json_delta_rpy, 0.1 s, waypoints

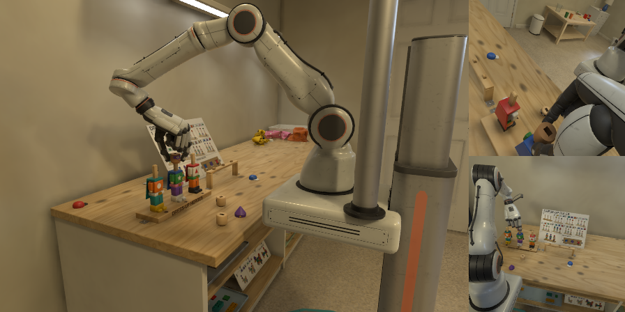R 574 52 183, 10 -17 -98, -86 -52 0, 16, tips 22 40 176, 21 91 178, 10 64 89, -15 61 79, -31 59 72. Base. Camera -113 870 415, 47 -86 -21, -88 -48 0

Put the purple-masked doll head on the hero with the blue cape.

{"arm": {"position": {"x": 0.2, "y": 0.4, "z": -20.9}, "rotation": {"roll": -0.4, "pitch": -0.1, "yaw": -0.4}, "grip": 0.01, "thumb": {"thumb_x": 0.9, "thumb_y": 10.5, "thumb_z": -2.4}, "index": {"index_x": 1.4, "index_y": -10.9, "index_z": -2.8}, "middle": {"middle_x": 0.0, "middle_y": 0.0, "middle_z": -0.1}, "ring": {"ring_x": -0.4, "ring_y": 0.5, "ring_z": -0.3}, "little": {"little_x": 1.0, "little_y": -0.7, "little_z": 0.9}}, "base": {"forward": 0.7, "left": -0.2, "turn_left": 0.0}}
